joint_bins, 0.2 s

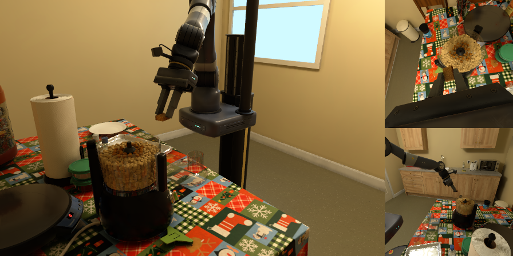R joints -44 37 70 -20 45 -143, 540 391 322, 52 17 -84, 30 -95 0, 25. Torso joints 532. Camera 914 995 535, -58 -74 -34, -79 61 0

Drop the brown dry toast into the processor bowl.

140 135 120 129 129 127 54 128
